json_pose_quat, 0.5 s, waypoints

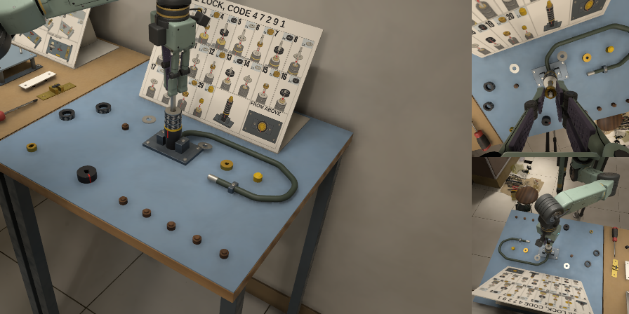R 797 -96 174, 0 0 -100, -30 -95 0, 20. Base. Camera 80 -643 679, 70 37 -61, 52 -85 8
{"arm": {"position": [0.797, -0.096, 0.174], "rotation": [0.001, 0.988, -0.153, 0.002], "gripper": 0.020}, "base": [0.000, 0.000, 0.000]}

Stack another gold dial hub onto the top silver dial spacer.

{"arm": {"position": [0.796, -0.096, 0.129], "rotation": [0.002, 0.988, -0.153, 0.002], "gripper": 0.014}}
